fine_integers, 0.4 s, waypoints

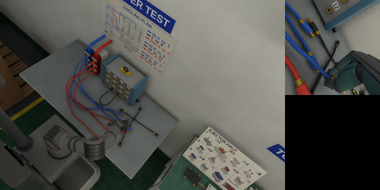R 454 -189 42, 5 -23 -97, 100 9 3, 1, tips 11 30 104, 19 38 104, 3 47 106. Base. Camera -76 -409 1392, 50 19 -84, 61 -77 19
45370,-18914,4193,19863,21712,-2072,80,1114,2951,10442,1892,3834,10427,349,4749,10556,0,0,0

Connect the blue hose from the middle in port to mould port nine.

44797,-20893,1571,20117,21295,-2093,0,1396,4567,9831,1621,2849,9930,354,4152,10253,4,-24,-1
